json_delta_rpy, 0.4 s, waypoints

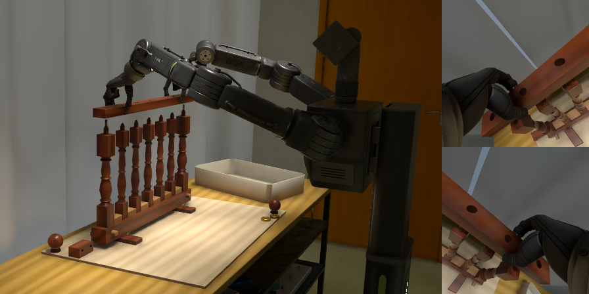R 704 -183 426, 7 0 -100, 100 1 7, 38, tips 14 12 104, 20 63 105, 6 63 105, -8 36 47, -19 35 43. L 706 174 426, 7 0 -100, -100 0 -7, 38, tips 12 -12 104, 20 -62 106, 5 -62 105, -8 -36 47, -18 -35 43. Base. Camera -290 1684 658, 39 -90 -19, -91 -40 4

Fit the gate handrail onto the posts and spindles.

{"right": {"position": {"x": -1.0, "y": 0.6, "z": -29.9}, "rotation": {"roll": 0.1, "pitch": 0.1, "yaw": 0.0}, "grip": 0.29, "thumb": {"thumb_x": 1.7, "thumb_y": 22.0, "thumb_z": -4.8}, "index": {"index_x": -1.2, "index_y": -11.7, "index_z": -2.9}, "middle": {"middle_x": -0.5, "middle_y": -10.6, "middle_z": -3.0}, "ring": {"ring_x": -0.1, "ring_y": 0.2, "ring_z": 0.0}, "little": {"little_x": 0.4, "little_y": -0.5, "little_z": 0.4}}, "left": {"position": {"x": -0.4, "y": -0.3, "z": -28.9}, "grip": 0.29, "thumb": {"thumb_x": 1.6, "thumb_y": -22.9, "thumb_z": -5.0}, "index": {"index_x": -1.1, "index_y": 11.3, "index_z": -2.3}, "middle": {"middle_x": 0.4, "middle_y": 11.2, "middle_z": -3.1}, "ring": {"ring_x": -0.1, "ring_y": -0.2, "ring_z": -0.1}, "little": {"little_x": 0.3, "little_y": 0.0, "little_z": -0.1}}, "base": {"forward": 0.1, "left": -0.1, "turn_left": 0.0}}
